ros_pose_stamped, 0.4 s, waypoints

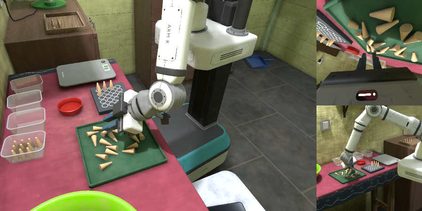R 551 250 52, 47 -60 -65, 46 79 -40, 18. Base. Camera 715 721 506, -46 -64 -62, -83 56 4
pose: {position: {x: 0.5513, y: 0.2503, z: 0.0518}, orientation: {x: 0.160, y: 0.894, z: -0.281, w: 0.311}}
gripper: {position: 0.0177}
base: {forward: 0.0000, left: 0.0000, turn_left: 0.000}

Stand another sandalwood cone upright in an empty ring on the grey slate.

pose: {position: {x: 0.5725, y: 0.2818, z: 0.0438}, orientation: {x: 0.405, y: 0.820, z: -0.186, w: 0.359}}
base: {forward: 0.0002, left: 0.0000, turn_left: 0.000}
